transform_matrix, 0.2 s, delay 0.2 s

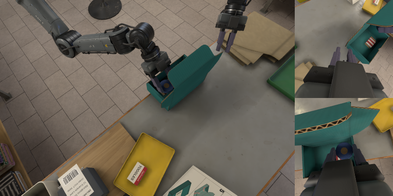R 705 -41 116, 62 -1 -79, -1 -100 0, 54. L 754 220 155, 40 -58 -71, -81 -59 3, 24. Base. Camera 929 -282 722, -35 22 -91, 65 76 -6
right matrix: 0.788 -0.014 0.616 0.705 -0.011 -1.000 -0.008 -0.041 0.616 0.000 -0.788 0.116; gripper: 0.054
left matrix: 0.437 -0.806 0.400 0.754 -0.561 -0.592 -0.579 0.220 0.703 0.029 -0.710 0.155; gripper: 0.024
base: 0.000 0.000 0.000

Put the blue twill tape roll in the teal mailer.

right matrix: 0.788 -0.007 0.616 0.705 -0.007 -1.000 -0.003 -0.022 0.616 -0.002 -0.788 0.115; gripper: 0.051
